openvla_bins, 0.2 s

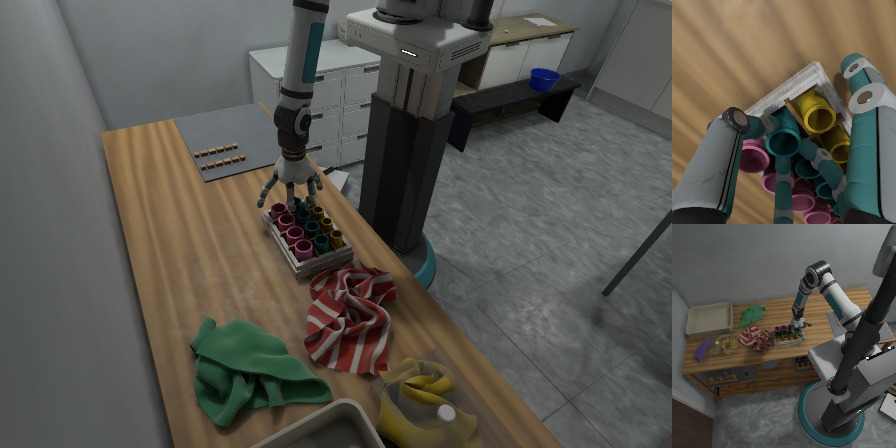R -112 -63 1075, -5 73 68, 48 62 -63, 31, tips 0 -23 146, 90 -29 145, 13 20 146, -15 19 146, -89 -29 145. Base. Camera 769, 5 -73 -68

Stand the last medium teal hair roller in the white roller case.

128 130 130 128 128 128 27 128 128 128 128 128 128 128 128 128 129 128 128 128 128 128 128 128 128
